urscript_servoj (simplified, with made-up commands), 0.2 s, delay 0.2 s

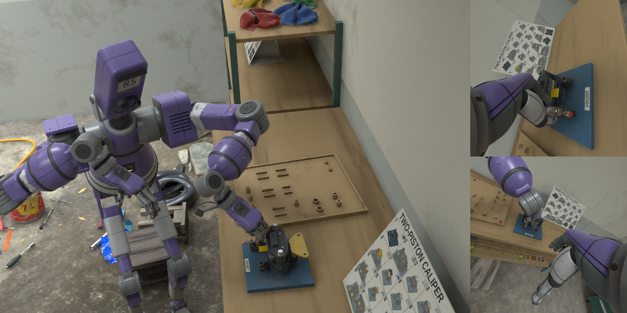R joints 130 42 -65 111 -88 81 -156, 482 -55 1089, 0 1 -100, 67 74 0, 96, tips 15 -12 123, 21 106 124, 4 106 125, -13 107 122. L joints -41 138 66 104 56 -91 78, 575 263 917, -11 39 -91, -93 -37 -5, 12, tips 15 -27 125, 15 -66 126, 6 -44 74, -10 -40 66. Torso joints 343. Base. Camera 1690 -211 2014, -78 30 -55, 40 91 -7
right: servoj([2.2718, 0.7367, -1.1417, 1.9411, -1.5382, 1.4179, -2.7170])
right: rq_move(0)
right: set_thumb([0.015, -0.012, 0.123])
right: set_index([0.021, 0.106, 0.124])
right: set_middle([0.004, 0.106, 0.125])
right: set_ring([-0.013, 0.107, 0.122])
left: servoj([-0.7194, 2.4019, 1.1534, 1.8222, 0.9745, -1.5904, 1.3627])
left: rq_move(223)
left: set_thumb([0.015, -0.027, 0.125])
left: set_index([0.015, -0.066, 0.126])
left: set_middle([0.006, -0.044, 0.074])
left: set_ring([-0.010, -0.040, 0.066])
set_torso([0.343])
set_base([0.000, 0.000, 0.0000])

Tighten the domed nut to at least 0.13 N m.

left: servoj([-0.7175, 2.4005, 1.1488, 1.8168, 0.9794, -1.5814, 1.3431])
left: rq_move(244)
left: set_thumb([0.015, -0.034, 0.125])
left: set_index([0.015, -0.060, 0.126])
left: set_ring([-0.010, -0.040, 0.065])
set_base([0.000, 0.000, -0.0001])
